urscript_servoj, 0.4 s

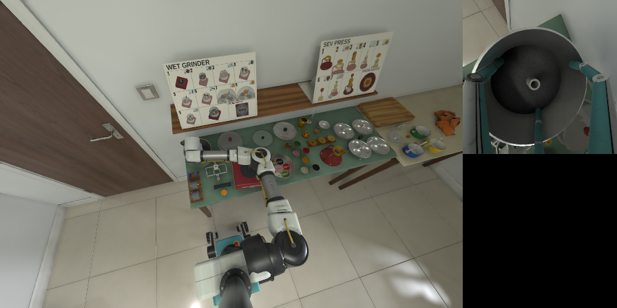R joints 86 12 -91 86 59 -81 138, 725 68 54, 38 0 -92, 45 -87 19, 160, tips 0 -93 200, 68 39 202, -78 40 202. Torso joints 286. Base. Camera 121 -21 1013, 48 -12 -87, -25 -97 0
servoj([1.4958, 0.2021, -1.5963, 1.4975, 1.0233, -1.4081, 2.4044])
rq_move(22)
set_thumb([0.000, -0.093, 0.200])
set_index([0.068, 0.039, 0.202])
set_middle([-0.078, 0.040, 0.202])
set_torso([0.286])
set_base([0.000, 0.000, 0.0000])

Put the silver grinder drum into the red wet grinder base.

servoj([1.5115, 0.2085, -1.5852, 1.5397, 1.0277, -1.4391, 2.4275])
rq_move(0)
set_thumb([0.000, -0.127, 0.184])
set_index([0.122, 0.070, 0.173])
set_middle([-0.118, 0.074, 0.172])
set_base([0.000, 0.000, 0.0001])
